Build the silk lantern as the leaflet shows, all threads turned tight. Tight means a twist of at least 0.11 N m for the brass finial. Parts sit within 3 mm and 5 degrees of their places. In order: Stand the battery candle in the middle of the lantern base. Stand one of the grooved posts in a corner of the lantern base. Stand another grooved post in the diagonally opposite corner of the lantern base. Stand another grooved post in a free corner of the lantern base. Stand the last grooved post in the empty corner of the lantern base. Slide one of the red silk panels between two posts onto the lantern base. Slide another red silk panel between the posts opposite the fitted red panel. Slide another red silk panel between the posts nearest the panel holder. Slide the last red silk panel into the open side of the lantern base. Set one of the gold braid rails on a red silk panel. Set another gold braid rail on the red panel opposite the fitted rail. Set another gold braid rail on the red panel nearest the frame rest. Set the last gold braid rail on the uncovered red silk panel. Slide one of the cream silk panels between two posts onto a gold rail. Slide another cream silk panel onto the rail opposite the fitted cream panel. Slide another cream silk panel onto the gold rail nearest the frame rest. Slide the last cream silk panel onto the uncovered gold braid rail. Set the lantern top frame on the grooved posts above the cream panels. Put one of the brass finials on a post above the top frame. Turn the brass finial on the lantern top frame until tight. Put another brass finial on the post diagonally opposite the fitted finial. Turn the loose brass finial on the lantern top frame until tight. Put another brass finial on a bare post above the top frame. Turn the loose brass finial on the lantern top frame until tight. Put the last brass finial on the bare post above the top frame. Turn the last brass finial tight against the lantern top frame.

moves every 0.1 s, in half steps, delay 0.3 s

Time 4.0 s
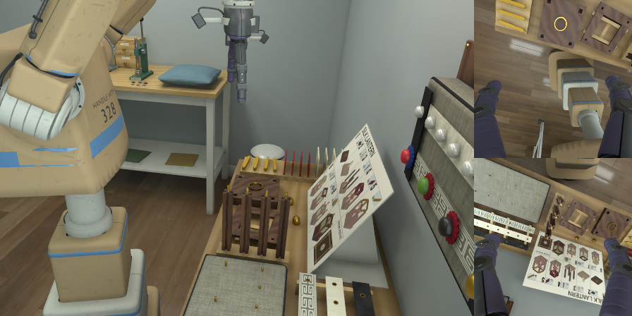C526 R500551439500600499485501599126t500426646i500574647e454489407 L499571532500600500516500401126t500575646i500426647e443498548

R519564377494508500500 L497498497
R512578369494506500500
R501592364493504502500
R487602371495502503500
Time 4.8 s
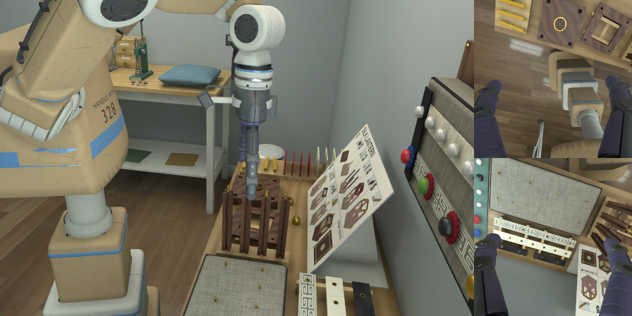C526 R503582391497600494491506599126t500426646i500574647e460504366 L500571532500600500516500401126t500575646i500426647e443498548

R442596453504498498500
R447578473504498498500
R454560487505498497500
R462544492504500495500e477552465
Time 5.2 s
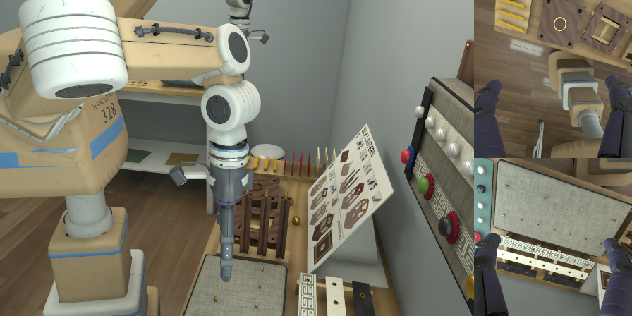C526 R493605376498600497490503599126t500426646i500574647e455521346 L499571531500600500516500401126t500575646i500426647e443498548

R473528495503500497500
R484514500
hold
R497496503500500500500
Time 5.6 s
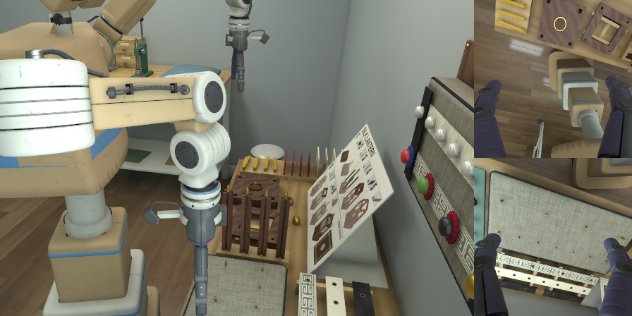C526 R486616374500600500490500599126t500426646i500574647e450532338 L499571532500600500516500401126t500575646i500426647e443498548

hold
hold
hold
hold
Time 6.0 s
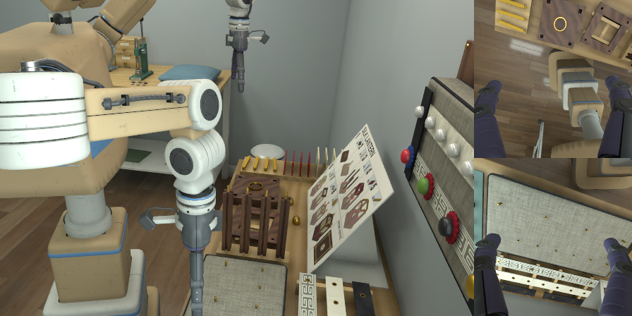C526 R485616374500600500490500599126t500426646i500574647e450532338 L500571532500600500516500401126t500575646i500426647e443498548

R496494502
R495494503
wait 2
R512502471t500502500i500498500
R525508437t500512500i500488500
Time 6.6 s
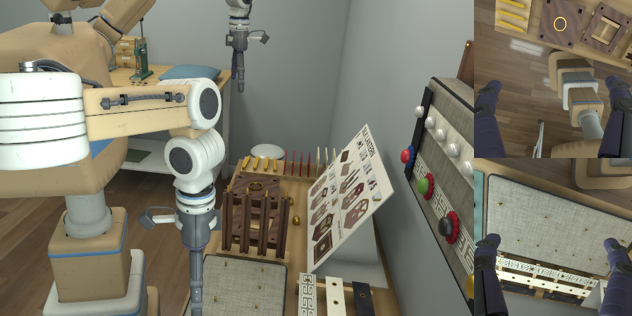C526 R485616374500600500490500599126t500426646i500574647e449532338 L500571532500600500516500401126t500575646i500426647e443498548

R534514405
R538518385t500510500i500489500
R534522374t500507499i500490499
R523522372498500496500t500506500i500489500
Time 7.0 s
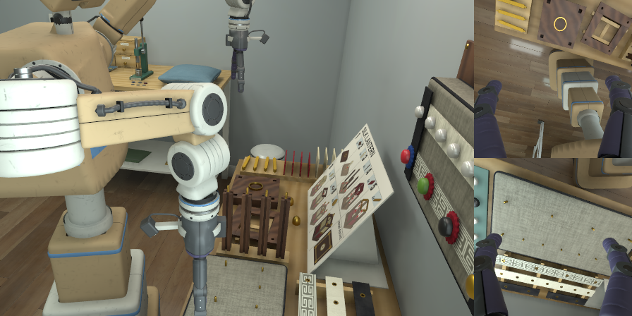C526 R489617366500600500490500599117t500433647i500567647e447536336 L500571532500600500516500401126t500575646i500426647e443498548

R511522367498500493500t500506500i500489500
R499522365499500489500t500506500i500488500e480540486
R485524366498500487500t500507500i500489500e473540485
R470524369498502487500t500507500i500488500e476532488
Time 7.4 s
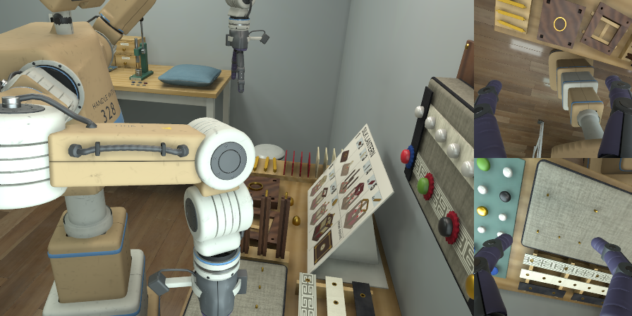C526 R495622340500600502490499599094t500443646i500554647e443542333 L500571532500600500516500401126t500575646i500426647e443498548

R460522374498500487500t500508500i500489500e479524490
R446522378498500487500t500508500i500495500
R434524380498500487500t500508500i500495500
R425524388498502487500t500508500
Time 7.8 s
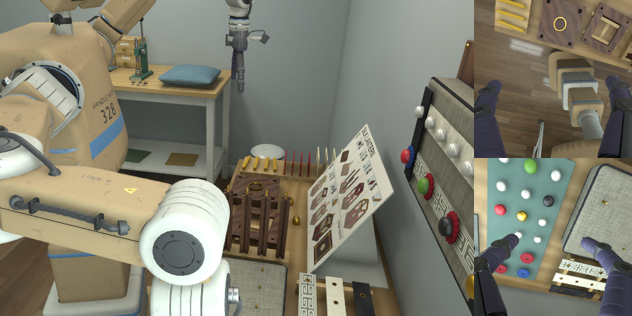C526 R492628313508600503490498599073t500451646i500540647e438549331 L499571531500600500516500401126t500575646i500426647e443498548

R418522396498502487500t500500499e523520510
R417518406498500487500t500506499i500488498e522532508
R421516417496500489500t500505500i500499500e505540504
R430514435497498492500t500509499i500490498e477534496
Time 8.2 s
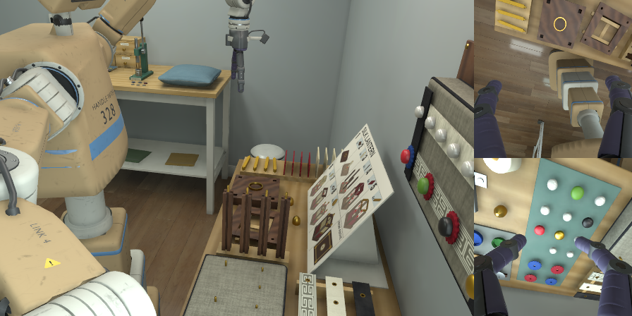C526 R479634289517599503491498600057t500460646i500535647e439552331 L499571532500600500516500401126t500575646i500426647e443498548

R456518465500500494500t500502501i500505501e467516490
R476522488e470506492
R493516499e483502496
Re496502499
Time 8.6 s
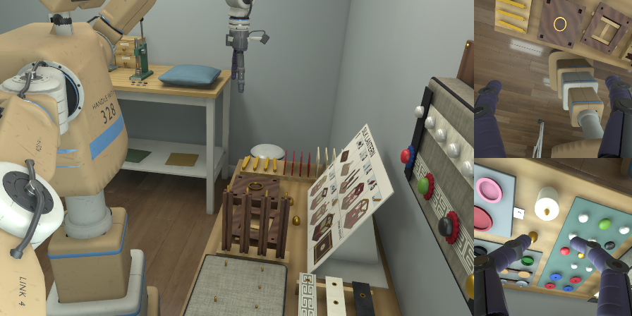C526 R465638273523597503490500599044t500467645i500528646e436558330 L500571532500600500516500401126t500575646i500426647e443498548

R499496504498500499500
hold
hold
hold
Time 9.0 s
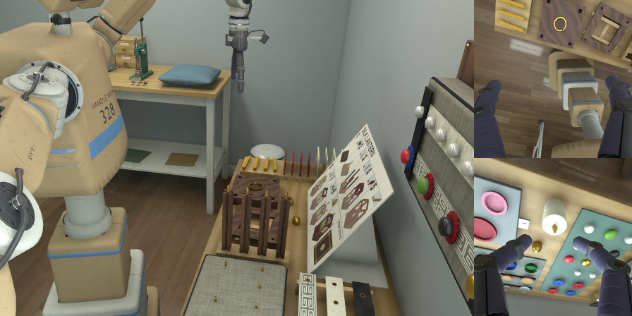C526 R464641272523597503490499599051t500465646i500533647e434559330 L500571532500600500516500401126t500575646i500426647e443498548

R496496505
R495504506t500503499i500496499
R492518506t500509498i500488497
R493526505497500500500t500504499i500495499
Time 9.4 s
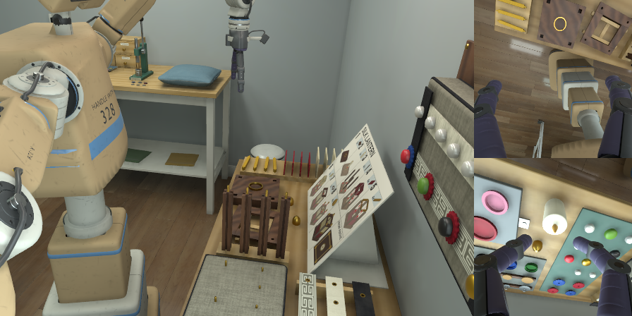C526 R464641272524597503490500599051t500465646i500533647e434558330 L499571532500600500516500401126t500575646i500426647e443498548

R496526505t500509498i500488497
R500520503t500498501i500505502
R499520504500500497500t500497501e497528503 Le502500494
R499520507t500502502i500499502e496538505
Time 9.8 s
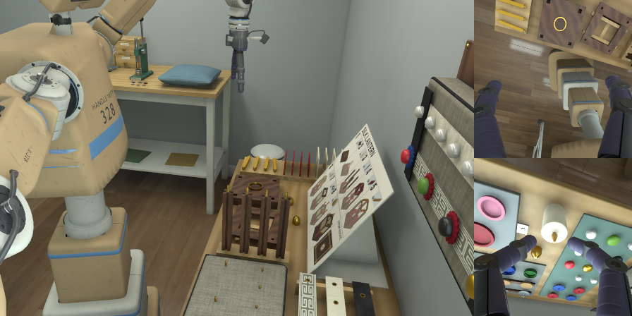C526 R464647272524597502490501599036t500472645i500525645e432559329 L499571532500600500516500401126t500575646i500426647e443498548

R494526508t500504500i500496500e494546508
R488522508t500505500e495540506
R490508505t500501500e502520501
R495498503500500500500t500506498i500491497
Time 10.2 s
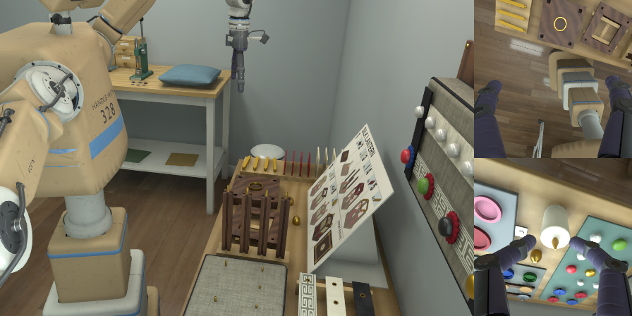C526 R465651273524597502490501599035t500474646i500526647e431564330 L500571532500600500516500401126t500575646i500426647e443498548

Rt500513496i500482494
Rt500518494i500475491
hold
hold
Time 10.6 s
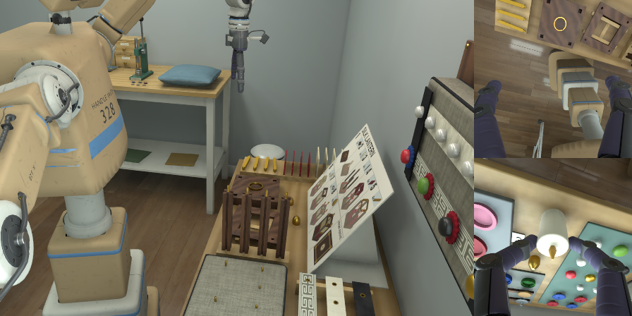C526 R464653273524597502490500599032t500475646i500524646e431567330 L500571532500600500516500401126t500575646i500426647e443498548

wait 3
Re509498502
R500488506
R505466512
R510450519498502499500
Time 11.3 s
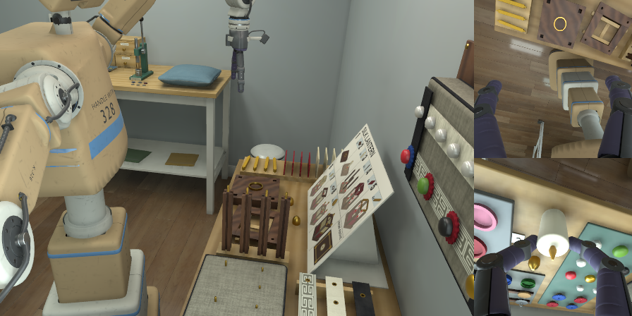C526 R464653272524597502490501599030t500476646i500523646e431566330 L499571532500600500516500401126t500575646i500426647e443498548

R524450549500502500500
R540460576
R554460596e468456494
R567456607e471460497 Le505502494
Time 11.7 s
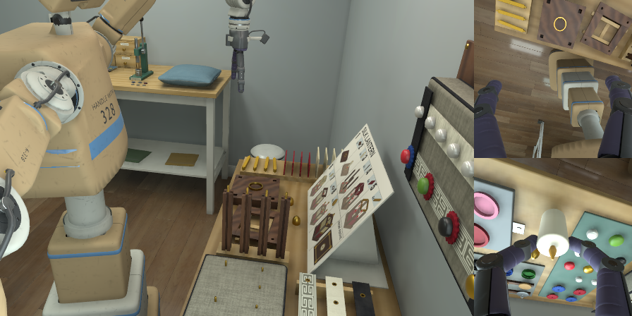C526 R467646277526597501491501600030t500476646i500523646e430555329 L499571532500600500516500401126t500575646i500426647e443498548

R575452612
R574456613502498501500
R578452612
R575456612
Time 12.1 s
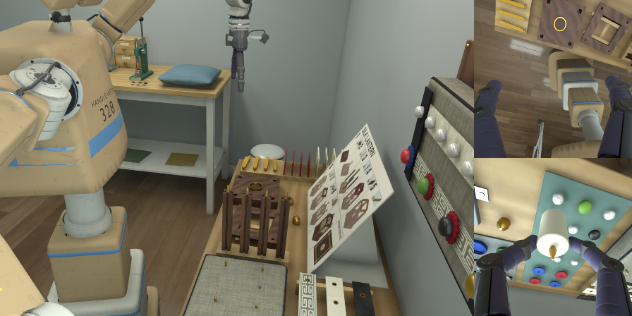C526 R480638297524597501491501600030t500476646i500523646e423547328 L499572532500600500516500401126t500575646i500426647e443498548

R574456613
R576454615
R572458606
R566462598
